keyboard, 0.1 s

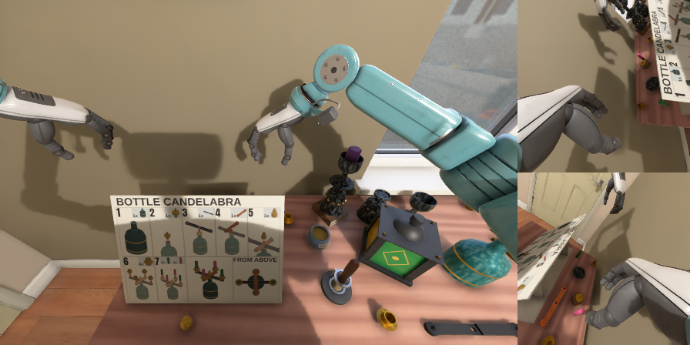R 30 246 358, 0 100 0, -94 0 33, 55, tips 15 12 124, 21 82 125, 4 82 125. L -376 199 325, -23 95 23, -71 0 -70, 50, tips 15 -14 125, 21 -79 125, 4 -80 125. Base. Head 0 39. Camera 512, 0 63 77, 100 0 0

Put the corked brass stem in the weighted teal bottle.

R> a11 f20 w6 x6 thumb 0 -8 1 index 0 2 1 middle 0 -1 1 L> x1
